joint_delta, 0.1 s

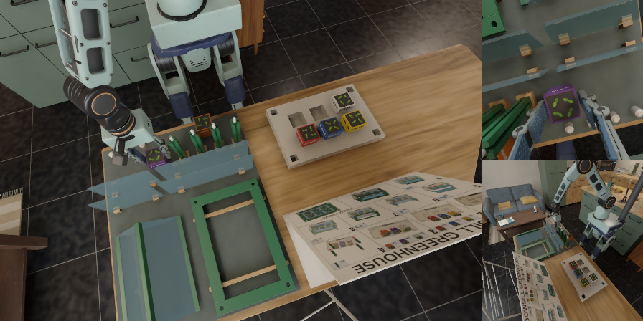R joints 8 39 -26 115 32 32 -56, 413 -211 67, 0 0 -100, 0 -100 0, 59. Torso joints 414. Base. Camera 749 -22 673, -37 7 -93, 30 95 -4

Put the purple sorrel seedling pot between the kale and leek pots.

R499499499500499501501484 B500500500
